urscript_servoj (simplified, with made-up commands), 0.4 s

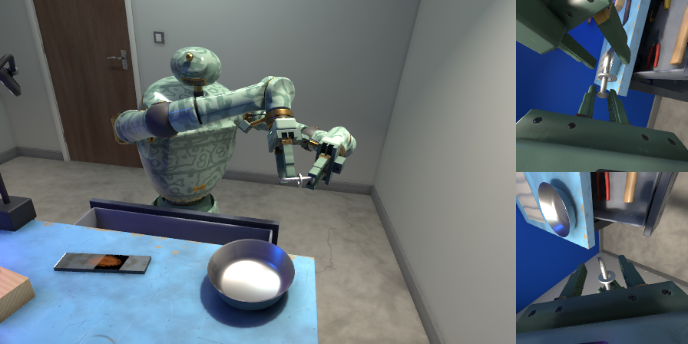R joints 130 4 -84 61 106 -121 32, 731 -58 1006, 57 -25 -78, -68 38 -62, 58. L joints 101 20 -58 65 -76 46 -143, 767 -8 1000, 39 -91 -14, -12 10 -99, 23. Torso joints 110. Camera 1178 -502 1313, -70 56 -43, 60 80 5
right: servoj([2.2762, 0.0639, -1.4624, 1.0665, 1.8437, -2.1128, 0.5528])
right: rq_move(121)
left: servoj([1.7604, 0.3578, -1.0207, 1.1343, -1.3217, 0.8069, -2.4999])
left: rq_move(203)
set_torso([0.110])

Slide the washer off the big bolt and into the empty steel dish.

right: servoj([2.2192, 0.2548, -1.3988, 1.4074, 1.6489, -1.9203, 0.5407])
left: servoj([1.7974, 0.3203, -1.0221, 1.0281, -1.2866, 0.9356, -2.5873])
left: rq_move(255)
